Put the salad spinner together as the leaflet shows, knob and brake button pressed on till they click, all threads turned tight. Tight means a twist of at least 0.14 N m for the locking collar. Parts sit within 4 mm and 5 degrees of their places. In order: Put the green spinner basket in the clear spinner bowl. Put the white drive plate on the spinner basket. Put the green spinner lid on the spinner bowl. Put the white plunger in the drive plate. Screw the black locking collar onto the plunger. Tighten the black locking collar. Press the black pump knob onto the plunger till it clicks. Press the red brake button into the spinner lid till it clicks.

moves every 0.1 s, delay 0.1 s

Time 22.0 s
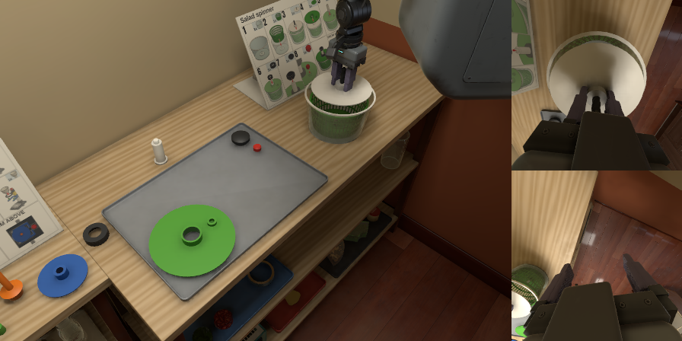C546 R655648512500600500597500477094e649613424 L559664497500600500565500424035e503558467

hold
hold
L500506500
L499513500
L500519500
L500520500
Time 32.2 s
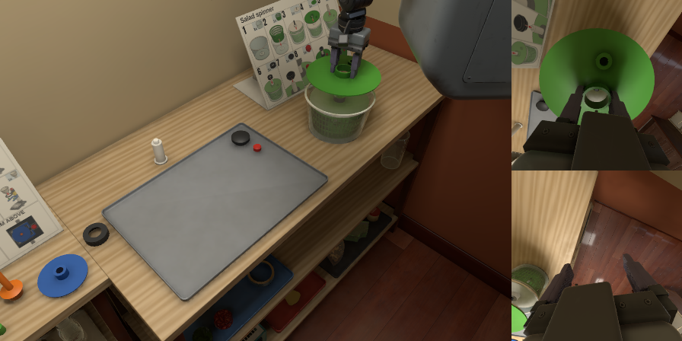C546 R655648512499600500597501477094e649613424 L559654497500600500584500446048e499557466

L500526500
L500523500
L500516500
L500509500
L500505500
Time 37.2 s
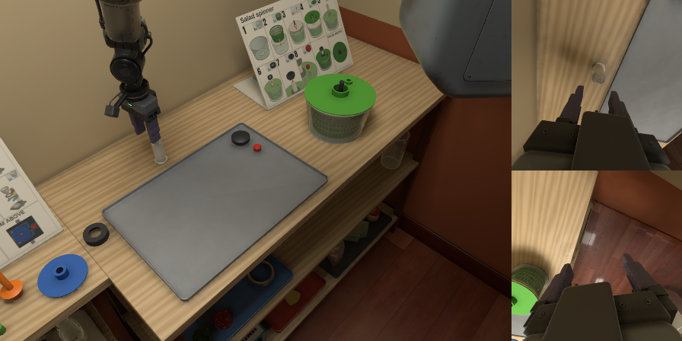C546 R655648512499600500597501477094e649613424 L424674459500600500578500438048e446550413

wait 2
L501500500
hold
L501501501
L503507504
L507514508
L508524509
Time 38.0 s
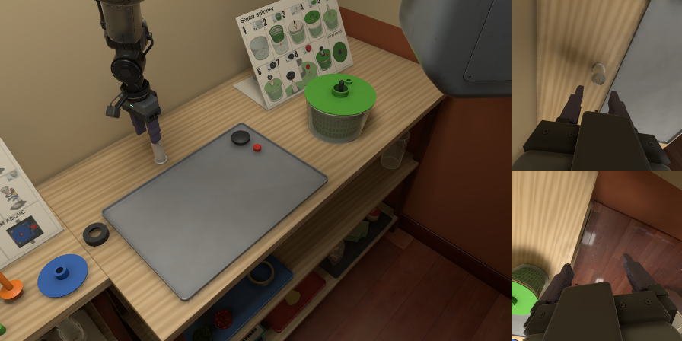C546 R655648512499600500597501477094e649613424 L425675460500600500579500438048e447551414

L506532508500500500471
L503527503e511516517
L501517501e507509510
L499507501
hold
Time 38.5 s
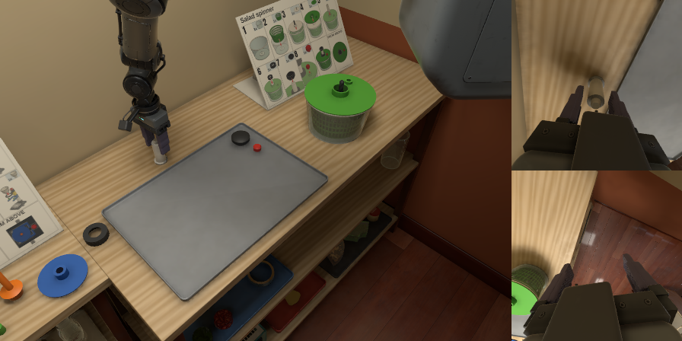C546 R655648512500600500597500477094e649613424 L427688463500600500578500438045e452560422

hold
hold
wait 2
L500489500
L503477501
L515465505
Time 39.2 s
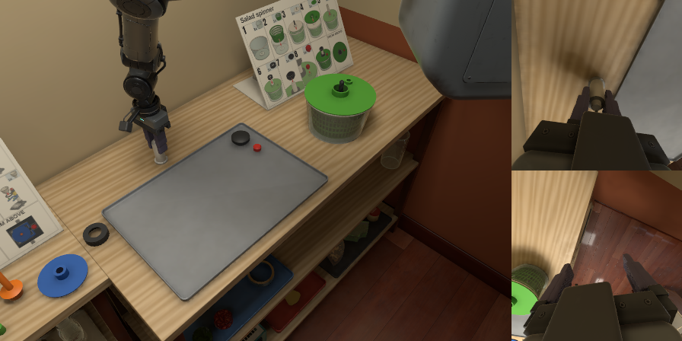C546 R656648512500600500597500477094e649613424 L428687463500600500578500438028e452559422

L531460508500499500500
L543462512
L551467514500499499500
L555471515500498499500
L556474515
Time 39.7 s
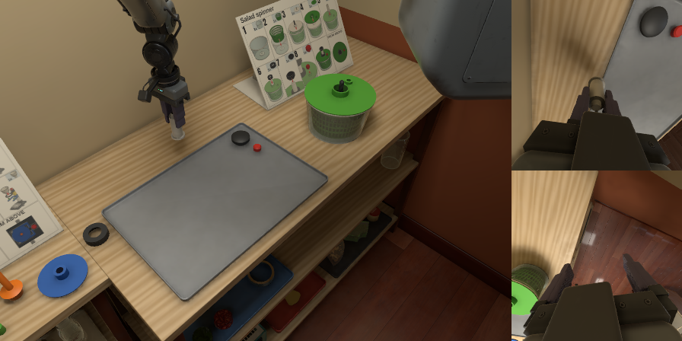C546 R655648512499600500597501477094e649613424 L446668468500600501579501439028e446547413

L557477516499499500500e505497517
L558479516499499500500e507496522
L558481515
L558483515500499500500
L559484516500498500500
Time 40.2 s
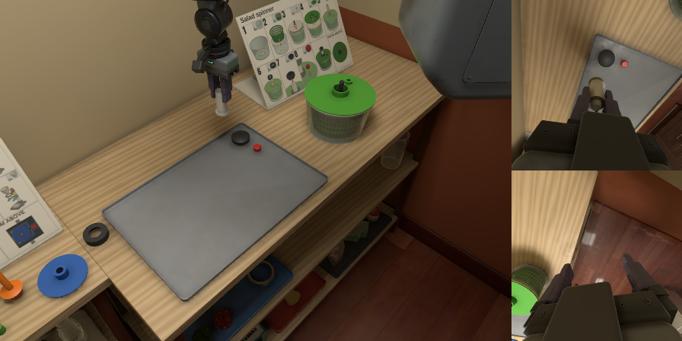C546 R655648512500600500597500477094e649613424 L478655476500600500581500441028e449545422

L560485516
L560487516500499499500e524500539
L560488516500499499500
L560490517500499500500
L560492516499498500500
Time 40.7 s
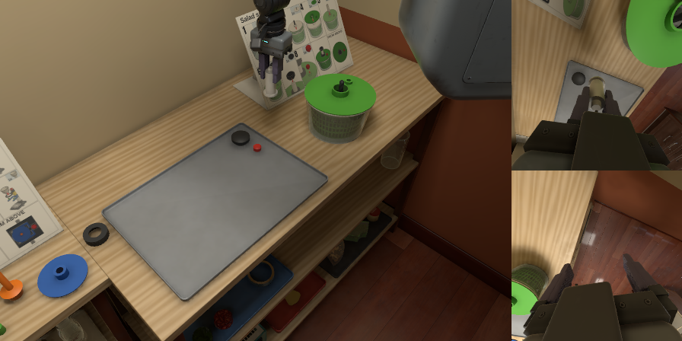C546 R655648512500600500597500477094e649613424 L511647485500600501582500443028e461546441

L561494516e541502538
L561496516500499500500e544502535
L559498516501499500500e548497533
L556501515e549494529
L543502512500499500500
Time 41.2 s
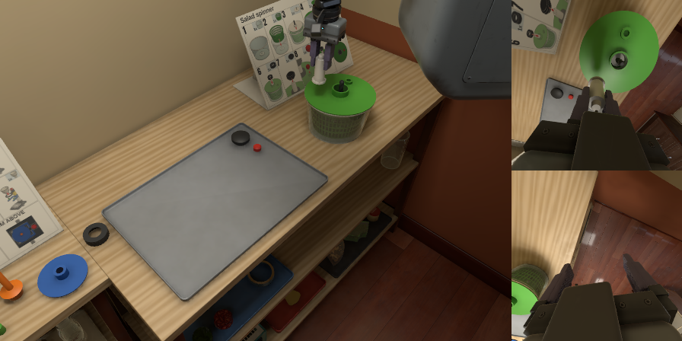C546 R655648512500600500597500477094e649613424 L545644493500600500584500445028e485547462

L528502508
L513502504
L504501501
L500500500
hold
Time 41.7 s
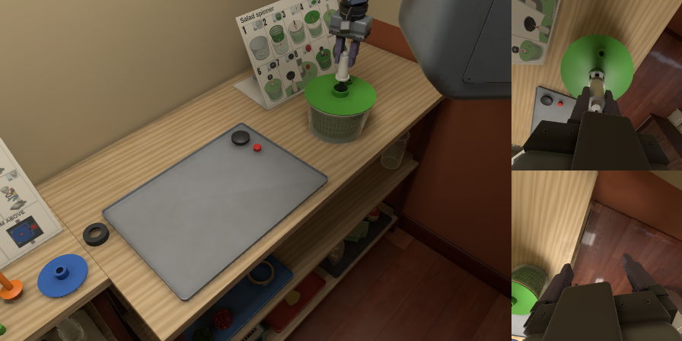C546 R655648512500600500597500477094e649613424 L559645497500600500584500446028e498548468

hold
L500507500
L499515500
L500518499
L500516500
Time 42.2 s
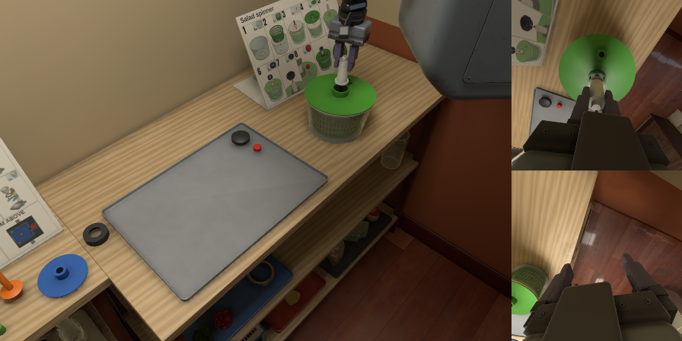C546 R655648512499600500597500477094e649613424 L558649497500600500584500446028e499550468

L500511500
L499505500
L499502500
L500502500
L500503500
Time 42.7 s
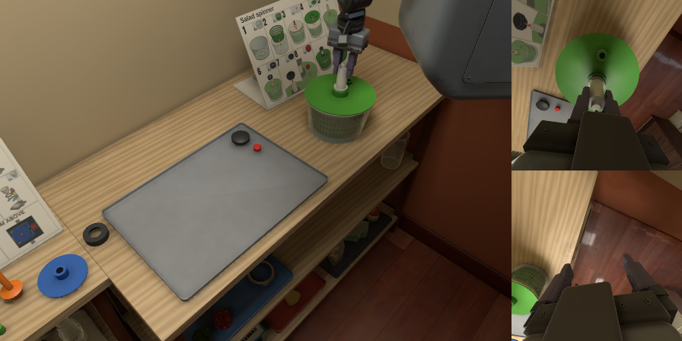C546 R655648512499600500597501477094e649613424 L558654497500600500584500446028e500553468

L500503500
hold
hold
hold
L500505500
L500510500
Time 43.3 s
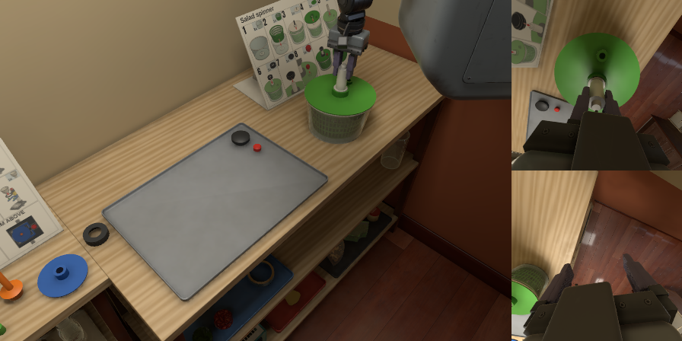C546 R655648512499600500597501477094e649613424 L558655497500600500584500446028e500553468

L500512500
L500510500
L500505500
hold
hold
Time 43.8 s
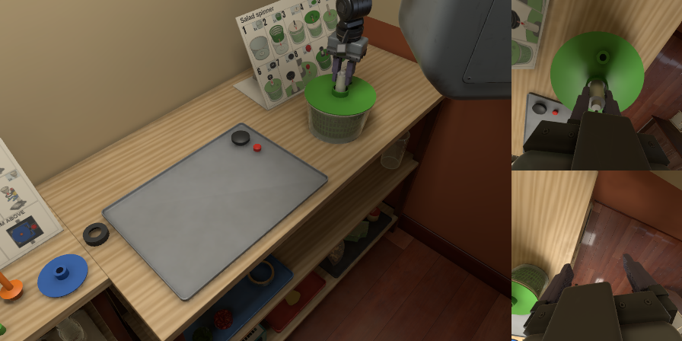C546 R655648512499600500597500477094e649613424 L558659497500600500584500446028e501556467

L500500500500500500510
L500500500500500500509
hold
hold
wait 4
L500490500e498492501
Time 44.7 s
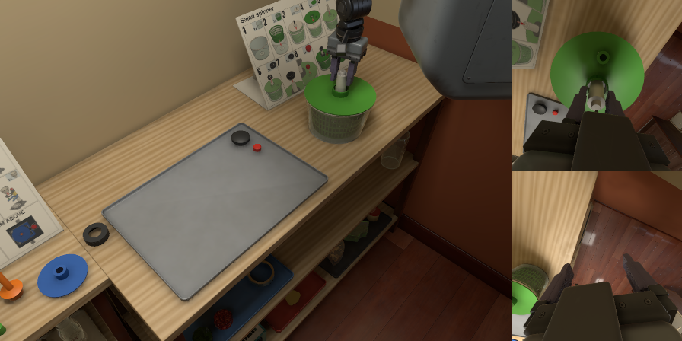C546 R655648512499600500597501477094e649613424 L558659497500600500584500446037e501556467

L500478500e494485501
L496466498e487480499
L489461493500500500535e480478496
L473468484e466480488
L458481473
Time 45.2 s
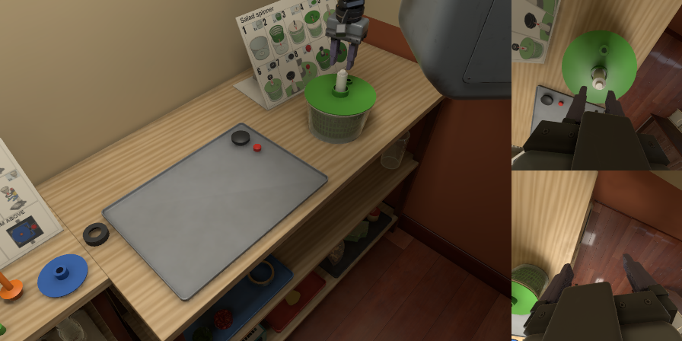C546 R655648512499600500597501477094e649613424 L555644495500600501584500446037e495548467

L451492467
L449499467
L449504467
L449507466e456497458
L449508466e460498454
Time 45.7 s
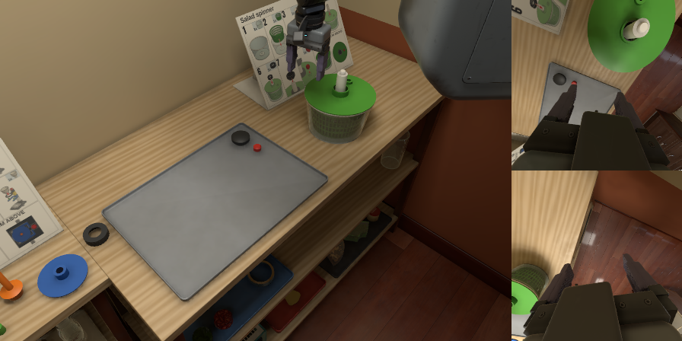C546 R655648512499600500597501477094e649613424 L527642477500600500584500446072e469544450

L449509467e463499450
L450511468e467498448
L450512468
L450512468
L450513467500499500500
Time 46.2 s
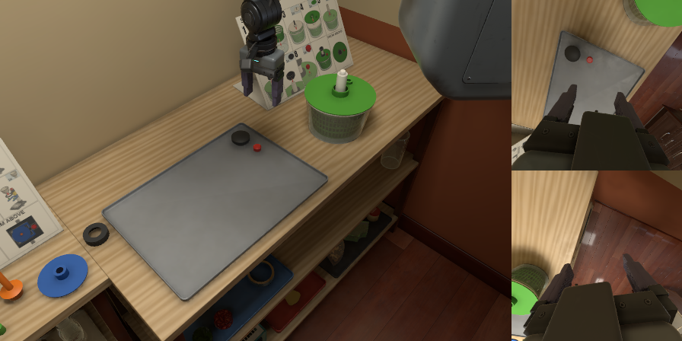C546 R655648512499600500597501477094e649613424 L499647459500600500584500446072e449543422

L450513467
L450514468
L450515468
L450515468
L450515468
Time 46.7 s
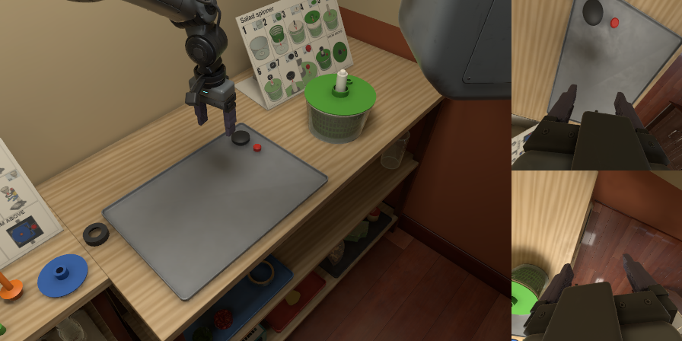C546 R655648512499600500597501477094e649613424 L470655441500600500585500447072e442541392

Re500499500 L450515467e502494467
L451515468e503495473
L451516469e503496481
L451517468e502496488
L451516468e500499494
